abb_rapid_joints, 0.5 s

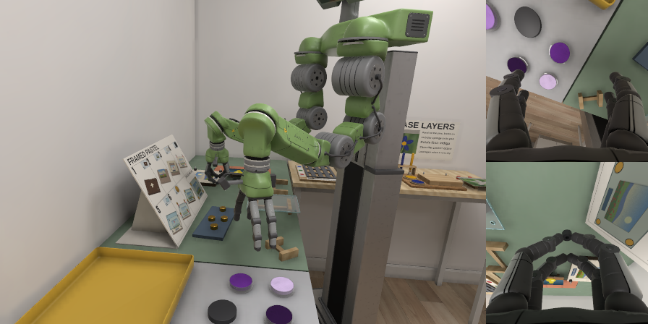R joints -17 -12 57 67 86 165 122, 457 -157 89, -6 -31 -95, 99 -16 -1, 11, tips 18 -12 147, 18 14 147, -18 6 144, -18 -7 144. L joints 31 -26 84 55 62 -150 131, 411 394 139, 0 0 -100, 17 -98 0, 126, tips 18 74 147, 18 -74 147, -18 -74 147, -18 74 147. Torso joints 724. Base. Camera 549 1036 478, -16 -95 -26, -99 15 4
T_ROB_R: MoveAbsJ [-16.7,-12.1,56.7,66.7,86.3,165.2,122.4], vmax, fine, tool0;
T_ROB_R: g_MoveTo 10.7;
T_ROB_R: Set_thumb [18.0,-12.4,146.9];
T_ROB_R: Set_index [18.4,14.3,146.9];
T_ROB_R: Set_middle [-18.4,6.3,144.4];
T_ROB_R: Set_ring [-18.4,-6.8,144.2];
T_ROB_L: MoveAbsJ [30.7,-25.9,84.3,55.3,61.7,-149.8,131.0], vmax, fine, tool0;
T_ROB_L: g_MoveTo 126.1;
T_ROB_L: Set_thumb [18.4,74.0,146.6];
T_ROB_L: Set_index [18.4,-74.1,146.5];
T_ROB_L: Set_middle [-18.4,-74.1,146.5];
T_ROB_L: Set_ring [-18.4,74.1,146.5];
Set_torso [724.1];
Set_base [0.0,0.0,0.0];

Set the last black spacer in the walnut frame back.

T_ROB_R: MoveAbsJ [1.6,-9.1,59.8,56.4,84.9,165.2,130.1], vmax, fine, tool0;
T_ROB_R: g_MoveTo 0.0;
T_ROB_R: Set_thumb [18.0,-6.6,143.8];
T_ROB_R: Set_index [18.4,2.1,141.8];
T_ROB_R: Set_middle [-18.4,2.8,143.1];
T_ROB_R: Set_ring [-18.4,-3.3,142.9];
T_ROB_L: MoveAbsJ [30.6,-26.0,84.3,55.4,61.7,-149.8,131.0], vmax, fine, tool0;
